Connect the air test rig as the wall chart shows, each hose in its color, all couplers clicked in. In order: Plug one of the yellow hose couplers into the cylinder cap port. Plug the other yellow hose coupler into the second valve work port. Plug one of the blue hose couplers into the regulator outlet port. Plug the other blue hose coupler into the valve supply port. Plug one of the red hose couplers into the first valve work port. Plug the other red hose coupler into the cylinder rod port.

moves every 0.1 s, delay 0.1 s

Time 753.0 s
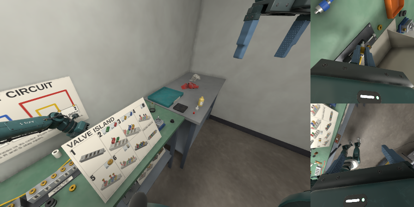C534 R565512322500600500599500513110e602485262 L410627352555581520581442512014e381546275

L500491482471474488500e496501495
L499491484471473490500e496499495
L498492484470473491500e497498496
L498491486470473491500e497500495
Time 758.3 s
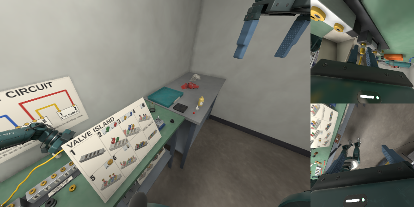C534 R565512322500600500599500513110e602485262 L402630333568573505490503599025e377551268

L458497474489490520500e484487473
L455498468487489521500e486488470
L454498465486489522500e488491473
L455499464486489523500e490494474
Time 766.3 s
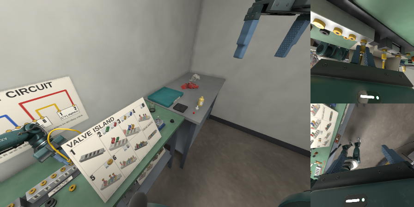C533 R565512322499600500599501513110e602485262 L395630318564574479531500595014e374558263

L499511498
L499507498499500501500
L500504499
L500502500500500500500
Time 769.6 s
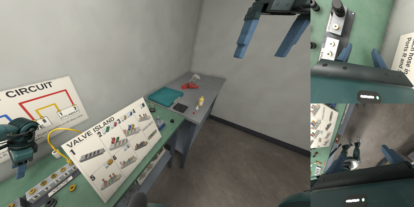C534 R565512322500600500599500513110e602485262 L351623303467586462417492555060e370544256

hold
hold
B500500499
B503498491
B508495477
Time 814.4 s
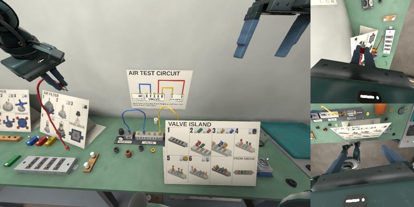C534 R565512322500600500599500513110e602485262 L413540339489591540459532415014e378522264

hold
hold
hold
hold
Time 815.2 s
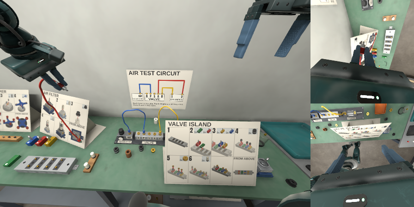C534 R565512322500600500599500513110e602485262 L413540339489591540459532415014e378522264

hold
hold
hold
hold
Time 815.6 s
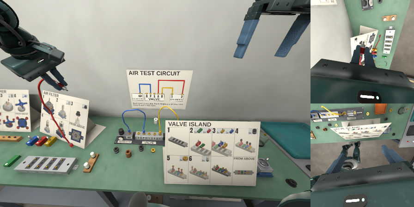C534 R565512322500600500599500513110e602485262 L413540339489591540459532415014e378522264

hold
hold
hold
hold
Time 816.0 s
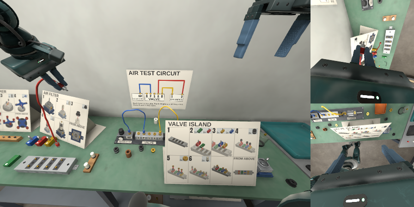C534 R565512322500600500599500513110e602485262 L413540339489591540459532415014e378522264

hold
hold
hold
hold
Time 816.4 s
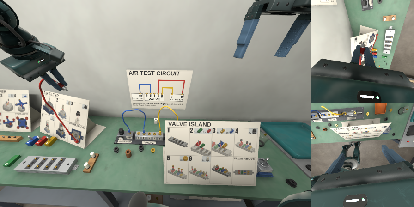C534 R565512322500600500599500513110e602485262 L413540339489591540459532415014e378522264

hold
hold
hold
hold
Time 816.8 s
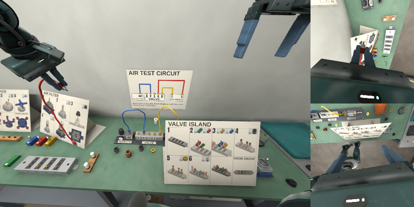C534 R565512322500600500599500513110e602485262 L413540339489591540459532415014e378522264

hold
hold
hold
hold
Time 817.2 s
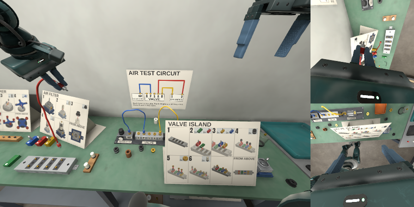C534 R565512322500600500599500513110e602485262 L413540339489591540459532415014e378522264

hold
hold
hold
hold
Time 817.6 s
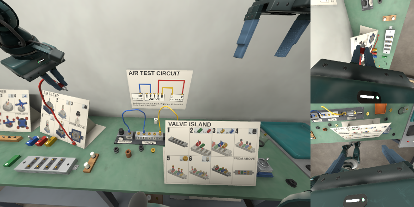C534 R565512322500600500599500513110e602485262 L413540339489591540459532415014e378522264

hold
hold
hold
hold
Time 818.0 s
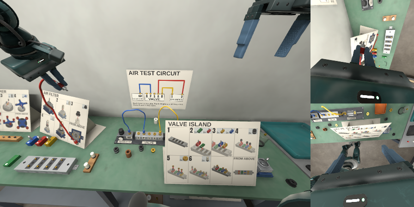C534 R565512322500600500599500513110e602485262 L413540339489591540459532415014e378522264

hold
hold
hold
hold
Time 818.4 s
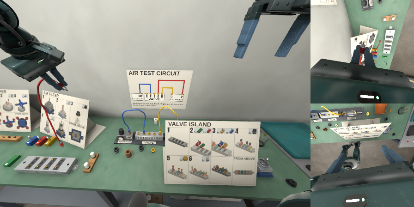C534 R565512322500600500599500513110e602485262 L413540339489591540459532415014e378522264

hold
hold
hold
hold
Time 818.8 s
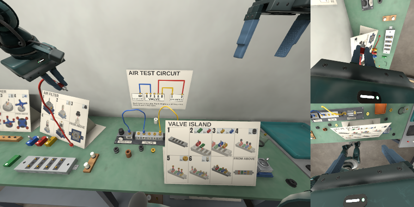C534 R565512322500600500599500513110e602485262 L413540339489591540459532415014e378522264

hold
hold
hold
hold
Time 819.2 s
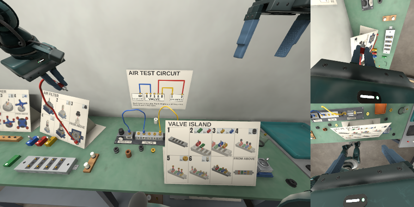C534 R565512322500600500599500513110e602485262 L413540339489591540459532415014e378522264

hold
hold
hold
hold
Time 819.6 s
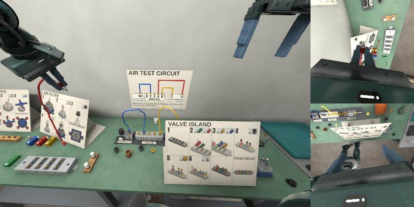C534 R565512322500600500599500513110e602485262 L413540339489591540459532415014e378522264

hold
hold
hold
hold
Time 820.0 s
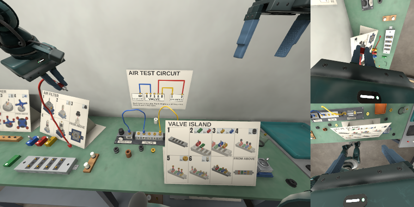C534 R565512322500600500599500513110e602485262 L413540339489591540459532415014e378522264

hold
hold
L502500500
L504500501
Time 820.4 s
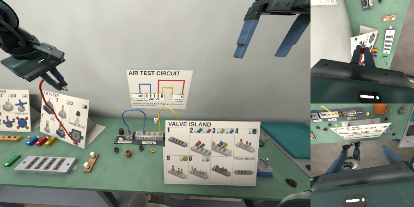C534 R565512322500600500599500513110e602485262 L413540339489591540459532415014e378522264

L507500503501500501500
L510500504502500501500
L514501505503500501500
L518501506504499501500
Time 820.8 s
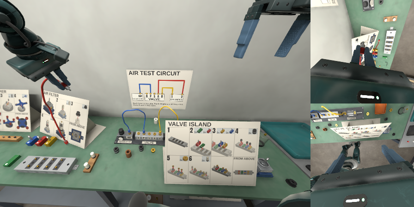C534 R565512322500600500599500513110e602485262 L416540340488590541459533415014e379521265

L522501507504499501500
L525501509505499501500
L528501511506499502500
L531501512506499502500
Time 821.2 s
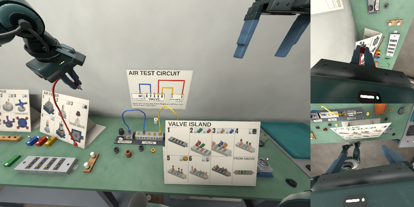C534 R565512322500600500599500513110e602485262 L426541343486587547460538417014e382520270

L534501514506500502500e519491518
L534502518505500502500
L531502522504501501500
L527503525503503501500
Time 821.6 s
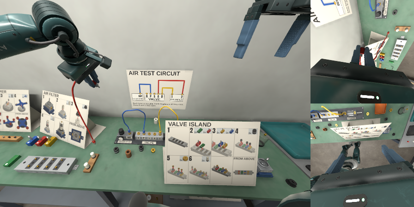C534 R565512322500600500599500513110e602485262 L442542351483582554459544420014e394516281

L522504529501505502500
L518505532498507502500
L513506534497508501500
L508508534497509502500
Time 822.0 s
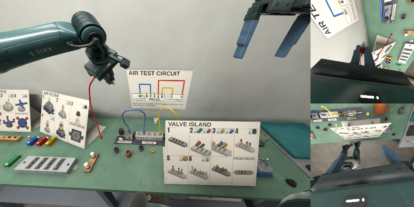C534 R565512322500600500599500513110e602485262 L450543363485582555453543423014e402517287

L502512532497510502500
L498515530497510502500
L497518527496511501500
L498519523495512501500
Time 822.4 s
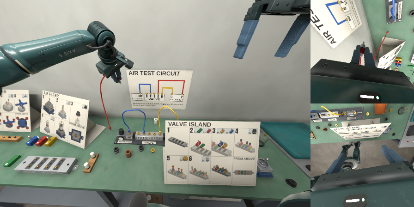C534 R565512322500600500599500513110e602485262 L452548377490585552441537428014e410520293

L501520518496511501500
L506521511496511501500
L512521503497511500500
L517520496498510499500
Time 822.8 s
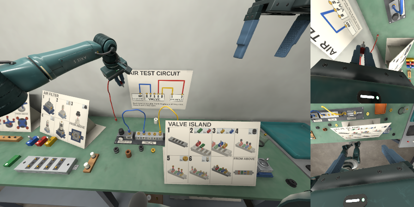C534 R565512322500600500599500513110e602485262 L453558385498588547429531437014e416525297

L521519487499511499500
L524517479500512499500
L529514472500513498500
L534509468500515497500
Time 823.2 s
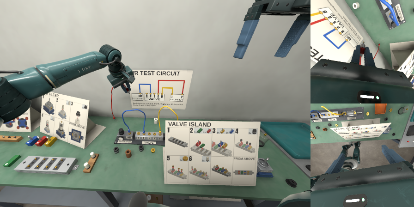C534 R565512322500600500599500513110e602485262 L462566380507589545419531450014e413530297

L535507466500516497500
L534508465500517498500
L531510465501517498500
L527512465502517497500
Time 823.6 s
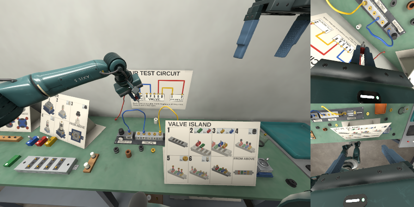C534 R565512322500600500599500513110e602485262 L477570366521588542411535471014e408533296

L521516467503517497500
L517520468505517497500
L513526470507517497500
L509530473507516498500e483516490
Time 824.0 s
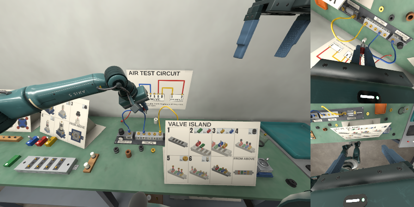C534 R565512322500600500599500513110e602485262 L487577351535585540408539497014e403539293

Re499500500 L506534478508514499500e486519491
L504538484509512499500e488523491
L504540491511511500500
L503539499513510501500
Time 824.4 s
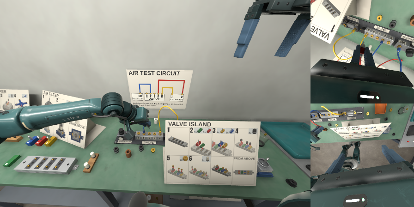C534 R565512322500600500599500513110e602485262 L491592341545579541411539523014e397547289

L504536506513509503500
L505533512514508504500
L507529516514507504500
L507525518513507504500
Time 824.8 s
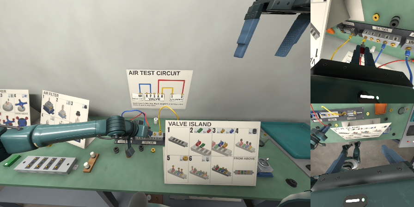C534 R565512322500600500599500513110e602485262 L493609343549572550414529543014e397558288

L507521519512506504500
L508517520511505505500
L508511522509504505500
L507507522508503505500
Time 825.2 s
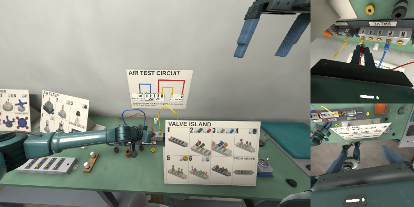C534 R565512322500600500599500513110e602485262 L496618352550565558418514555014e403565290

L507505520507503504500
L506504518506503503500
L504504513504502503500
L502504508502501503500
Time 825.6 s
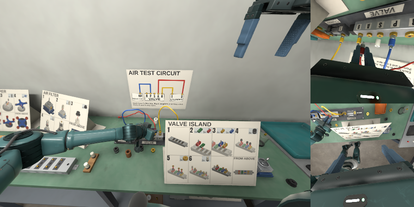C534 R565512322500600500599500513110e602485262 L499621361549562562420503560014e409566293

L501503505
L500503503
hold
hold
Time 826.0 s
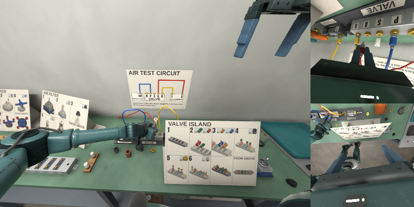C534 R565512322500600500599500513110e602485262 L500623364547562562421500561014e411566294

hold
hold
hold
hold
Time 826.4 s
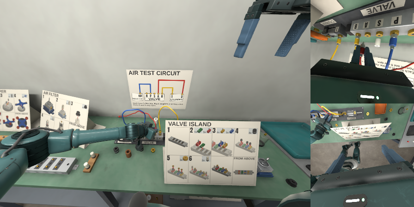C534 R565512322500600500599500513110e602485262 L500623363547562562421500561014e411566294

hold
hold
hold
hold
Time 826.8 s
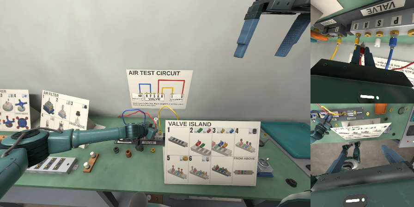C534 R565512322500600500599500513110e602485262 L500623363547562562421500561014e411566294

hold
hold
hold
hold
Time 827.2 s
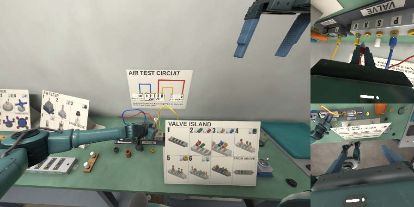C534 R565512322500600500599500513110e602485262 L500623363547562562421500561014e411566294

hold
hold
hold
hold
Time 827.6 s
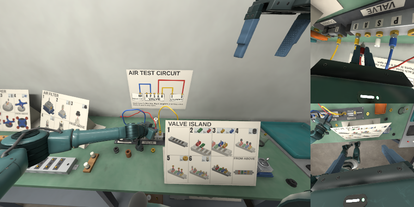C534 R565512322500600500599500513110e602485262 L500623363547562562421500561014e411566294

hold
hold
hold
hold
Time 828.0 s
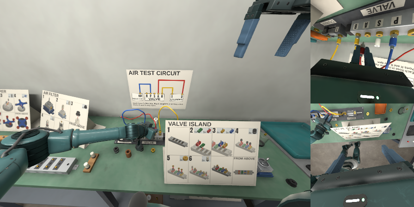C534 R565512322500600500599500513110e602485262 L500623363547562562421500561014e411566294

hold
hold
hold
hold
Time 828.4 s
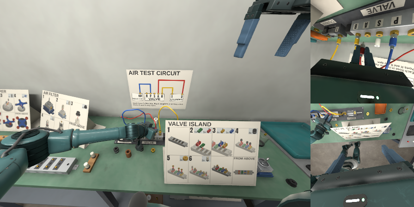C534 R565512322500600500599500513110e602485262 L500623363547562562421500561014e411566294

hold
hold
hold
hold
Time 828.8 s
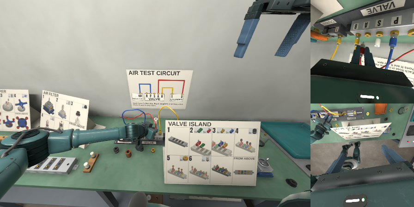C534 R565512322500600500599500513110e602485262 L500623363547562562421500561014e411566294

hold
hold
hold
hold
